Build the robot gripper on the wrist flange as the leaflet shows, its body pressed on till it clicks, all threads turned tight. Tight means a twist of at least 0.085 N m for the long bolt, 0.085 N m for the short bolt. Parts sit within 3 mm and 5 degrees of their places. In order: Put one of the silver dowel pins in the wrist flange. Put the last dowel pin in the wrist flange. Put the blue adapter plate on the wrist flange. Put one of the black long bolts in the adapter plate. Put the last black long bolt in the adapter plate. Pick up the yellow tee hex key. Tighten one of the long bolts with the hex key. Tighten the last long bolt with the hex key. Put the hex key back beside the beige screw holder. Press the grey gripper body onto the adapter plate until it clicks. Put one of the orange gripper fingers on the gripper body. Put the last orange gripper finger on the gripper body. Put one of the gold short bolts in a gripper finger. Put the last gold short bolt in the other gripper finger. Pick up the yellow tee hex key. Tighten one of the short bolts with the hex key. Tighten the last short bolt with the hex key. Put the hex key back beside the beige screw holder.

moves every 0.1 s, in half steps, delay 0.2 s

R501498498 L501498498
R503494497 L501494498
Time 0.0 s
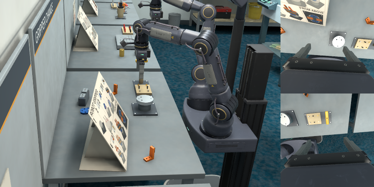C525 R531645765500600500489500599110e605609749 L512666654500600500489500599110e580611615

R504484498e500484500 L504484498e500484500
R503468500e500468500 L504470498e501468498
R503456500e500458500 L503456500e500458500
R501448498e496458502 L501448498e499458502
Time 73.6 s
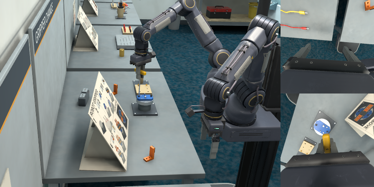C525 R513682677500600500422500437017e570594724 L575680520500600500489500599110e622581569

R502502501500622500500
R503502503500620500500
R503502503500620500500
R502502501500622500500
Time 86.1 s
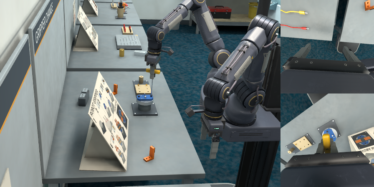C525 R530681678500600500461500408017e581587726 L575680520500600500489500599110e622581569

R503502503500620500500
R503502503500620500500
R503502503500618500500
R503502503500618500500
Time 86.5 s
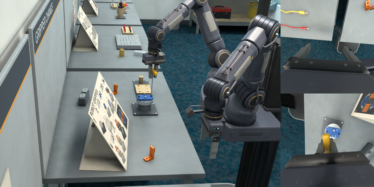C525 R530681678500600500404500472017e583585723 L575680520500600500489500599110e622582569

R503502503498620499500
R502502501498618499500
R502502501500618500500
R502502501500616500500
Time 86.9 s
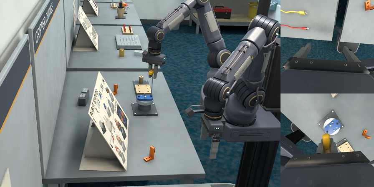C525 R530681679500600500417500556017e585584719 L575680520500600500489500599110e622582569

R503502503500618500500
R503502503500620500500
R503502503500618500500
R503502503500618500500
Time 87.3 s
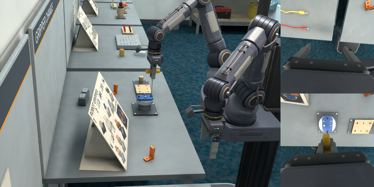C525 R530681678500600500490500600017e586582715 L575680520500600500489500599110e622582569

R503502503500620500500
R503502503500620500500
R502502501500616500500
R502502501500620500500
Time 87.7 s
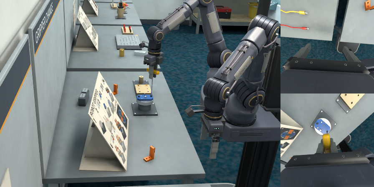C525 R530681679500600500570500572017e588581711 L575680520500600500489500599110e622582569

R503502503500618500500
R503502503499618502500
R503502503499618502500
R502500501500610500500
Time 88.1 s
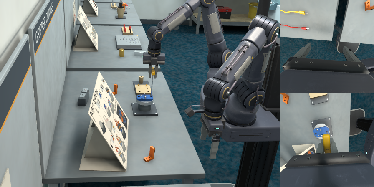C525 R530681679500600500600500492017e590580706 L575680520500600500489500599110e622582569

R502494501500562500500
R502488501500502500500
R503490503500444500500
R503496503500404500500
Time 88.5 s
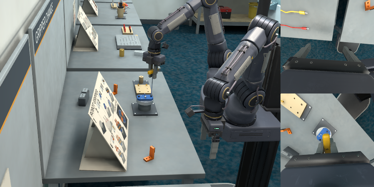C525 R530680679500600500579500438017e591579701 L575680520500600500489500599110e622582569

R502498501500388500500
R502498501500384500500
R502498501500386500500
R502498501500388500500
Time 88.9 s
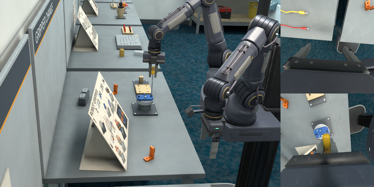C525 R530680679500600500600500504017e591580706 L575680520500600500489500599110e622582569

R502498501500384500500
R502500501500384500500
R503500503500386500500
R503498503500386500500
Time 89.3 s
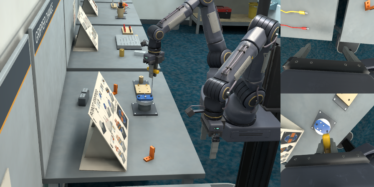C525 R530680678500600500562500578017e589581711 L575680520500600500489500599110e622582569

R502498501500386500500
R502498501500386500500
R502500501500386500500
R502500501500386500500
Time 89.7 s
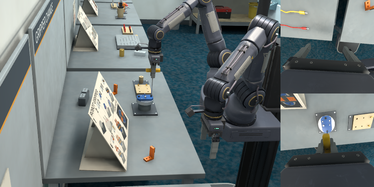C525 R530680679500600500492500600017e588582715 L575680520500600500489500599110e622582569

R503498503500386500500
R503498503502386501500
R502498501500384500500
R502500501500386500500
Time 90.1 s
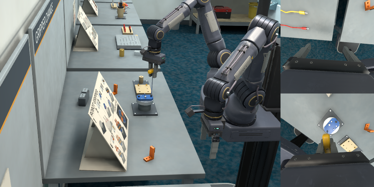C525 R530680679500600500413500549017e586583718 L575680520500600500489500599110e622582569

R502500501500386500500
R502498501500384500500
R502498501500384500500
R503498503499386502500
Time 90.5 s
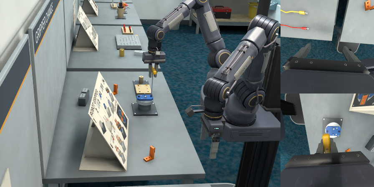C525 R530680678500600500406500466017e584585722 L575680520500600500489500599110e622582569

R503500503499382502500
R502500501500390500500
R502506501500432500500
R502512501
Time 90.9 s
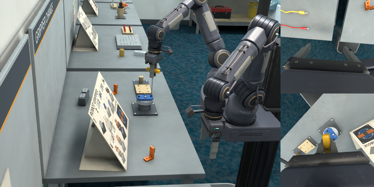C525 R530680679500600500465500406017e583586725 L575680520500600500489500599110e622582569

hold
R502502501500500500500
R502502501
hold
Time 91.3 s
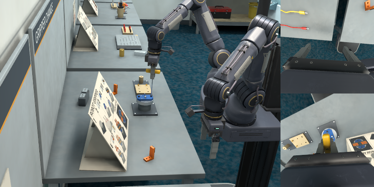C525 R530681679500600500483500401017e582587727 L575680520500600500489500599110e622581569

R502502501500508500500
R502502501500550500500
R502502501500594500500
R503502503500616500500
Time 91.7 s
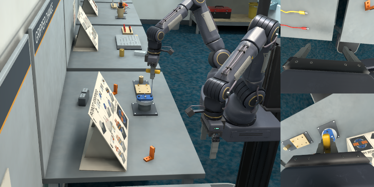C525 R530681679500600500477500403017e581588726 L575680520500600500489500599110e622582569

R503502503500620500500
R502502501500622500500
R502502501500620500500
R502502501500620500500
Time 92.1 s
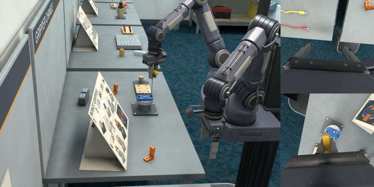C525 R530681679500600500412500452017e583586723 L575680520500600500489500599110e622582569

R503502503500622500500
R503502503500622500500
R503502503500622500500
R502502501500622500500
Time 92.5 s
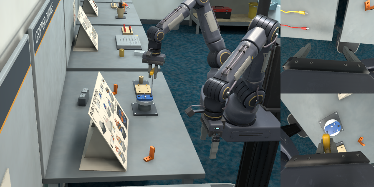C525 R530681679500600500407500538017e585584719 L575680520500600500489500599110e622582569

R502502501500622500500
R503502503500622500500
R503502503499622502500
R503502503500620500500
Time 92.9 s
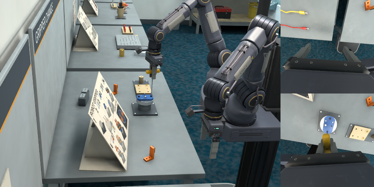C525 R530681678500600500472500596017e586582715 L575680520500600500489500599110e622582569

R502502501498620499500
R502502501498622499500
R503502503500618500500
R503502503500622500500
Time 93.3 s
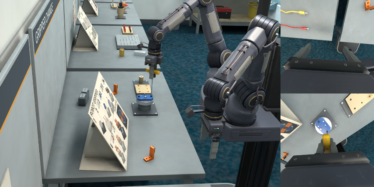C525 R530681679500600500556500583017e588581711 L575680520500600500489500599110e622582569

R503502503500620500500
R502502501500620500500
R502502501500622500500
R503502503500622500500
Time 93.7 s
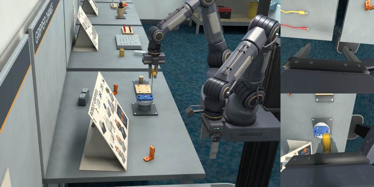C525 R530681679500600500600500509017e590580706 L575680520500600500489500599110e622582569

R503502503499612502500
R503496503500562500500
R502488501500504500500
R502488501500446500500
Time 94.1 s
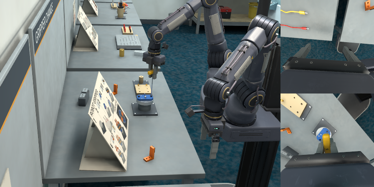C525 R530681679500600500575500434017e592579701 L575680520500600500489500599110e622582569

R502494501500406500500
R503498503500390500500
R502498501500384500500
R502498501500386500500
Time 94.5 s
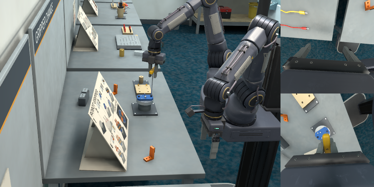C525 R530680678500600500594500465017e591579703 L575680520500600500489500599110e622582569

R502498501500386500500
R503500503500384500500
R503500503500384500500
R502498501500384500500
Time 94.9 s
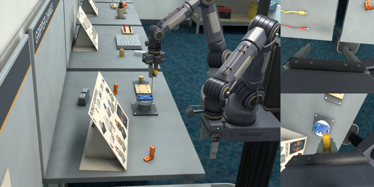C525 R530680678500600500582500557017e590580708 L575680520500600500489500599110e622582569

R502498501500386500500
R502498501500384500500
R503498503500386500500
R502498501500386500500
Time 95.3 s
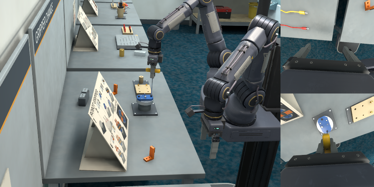C525 R530680678500600500510500600017e588581713 L575680520500600500489500599110e622582569

R502500501500386500500
R500500503500384500500
R503500503500384500500
R502498501500384500500
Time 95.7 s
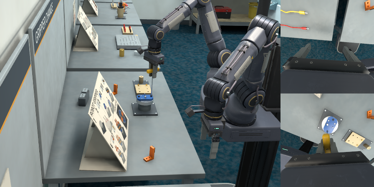C525 R530680678500600500439500579017e586582717 L575680520500600500489500599110e622582569

R502498501500384500500
R502498501499386502500
R503500503499386502500
R503500503502386501500
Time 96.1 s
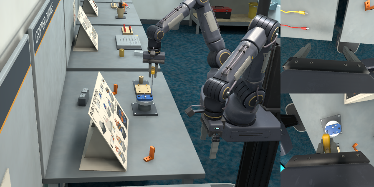C525 R530680678500600500400500494017e585584720 L575680520500600500489500599110e622582569

R502498501502386501500
R502498501500386500500
R502500501500392500500
R502506501500432500500
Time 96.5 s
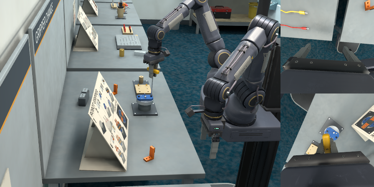C525 R530680679500600500439500420017e583586724 L575680520500600500489500599110e622582569

R502512501500476500500
R503508500
hold
hold
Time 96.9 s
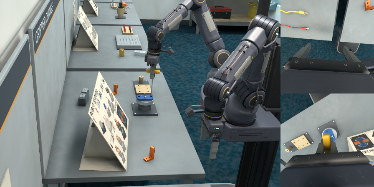C525 R530681678500600500477500403017e582587726 L575680520500600500489500599110e622582569

R502502501500550500500
R502502501500600500500
R503502503499618502500
R503502503499622502500
R502502501500620500500
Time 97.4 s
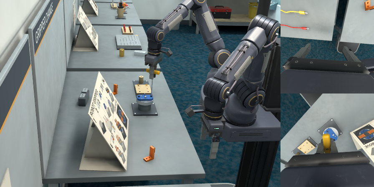C525 R530681678500600500445500416017e582586724 L575680520500600500489500599110e622582569

R502502501498622499500
R502502501500620500500
R503502503500622500500
R503502503500618500500
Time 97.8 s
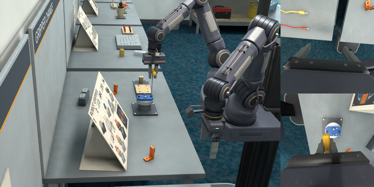C525 R530681678500600500402500479017e584584720 L575680520500600500489500599110e622582569

R503502503500622500500
R503502503500620500500
R503502503500622500500
R503502503500622500500
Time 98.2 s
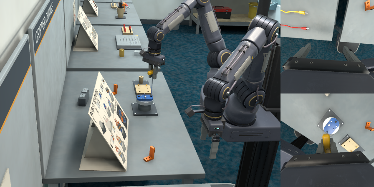C525 R530681678500600500429500571017e586583717 L575680520500600500489500599110e622582569

R502502501500624500500
R502502501498620499500
R503502503499620502500
R503502503499622502500
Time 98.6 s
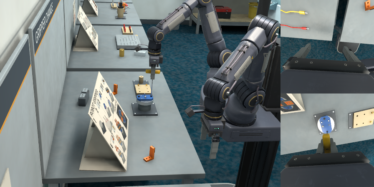C525 R530681678500600500512500599017e587582712 L575680520500600500489500599110e622582569

R502502501500622500500
R502502501500620500500
R503502503500620500500
R503502503499620502500
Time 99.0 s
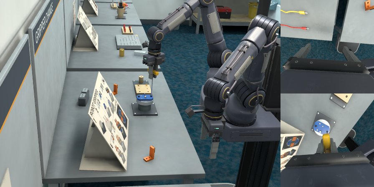C525 R530681679500600500585500553017e589580708 L575680520500600500489500599110e622582569

R503502503499622502500
R502502501500622500500
R502502501500610500500
R502496501500560500500
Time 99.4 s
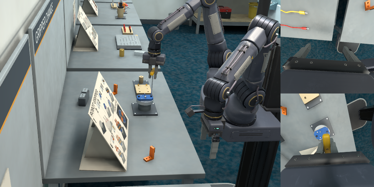C525 R530681679500600500595500468017e591579702 L575680520500600500489500599110e622582569

R502490501500504500500
R503488503500446500500
R503492503499404502500
R503498503500388500500
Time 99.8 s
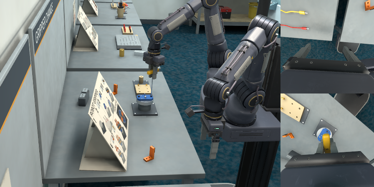C525 R530681678500600500571500430017e592579699 L575680520500600500489500599110e622582569

R502500501500386500500
R502498501500384500500
R502498501500384500500
R502498501500388500500
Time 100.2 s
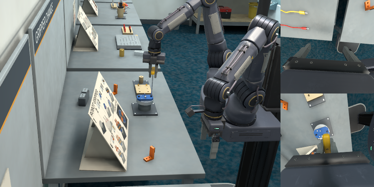C525 R530680678500600500600500500017e591579705 L575680520500600500489500599110e622582569

R502498501500386500500
R500498503500386500500
R503500503500386500500
R503500503500386500500
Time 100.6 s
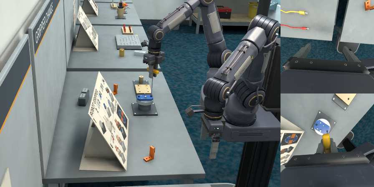C525 R530680678500600500565500576017e589580710 L575680520500600500489500599110e622582569

R502498501500386500500
R502498501500384500500
R502498501500388500500
R502500501500386500500
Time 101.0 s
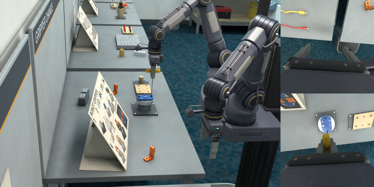C525 R530680678500600500484500599017e587582714 L575680520500600500489500599110e622582569

R502500501500384500500
R503498503500386500500
R503498503500384503500
R502498501499386502500
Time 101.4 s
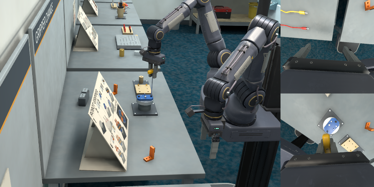C525 R530680678500600500421500561017e586583718 L575680520500600500489500599110e622582569

R502498501500386500500
R502500501500386500500
R502500501500386500500
R502498501502382501500
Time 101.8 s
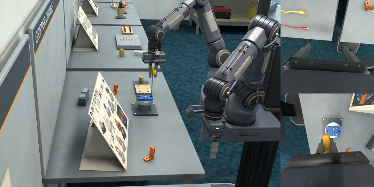C525 R530680679500600500405500469017e584585722 L575680520500600500489500599110e622582569

R502500501500394500500
R504506501500432500500
R502512501
R502508501
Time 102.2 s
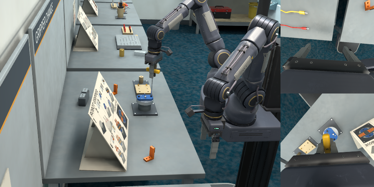C525 R530680679500600500460500408017e583586725 L575680520500600500489500599110e622582569

R502504501500500500500
R503502503
hold
R503502503500508500500
R503502503500550500500
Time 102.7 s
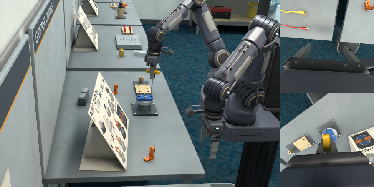C525 R530681678500600500470500405017e582587725 L575680520500600500489500599110e622581569

R503502503500596500500
R502502501500618500500
R502502501500622500500
R503502503500620500500
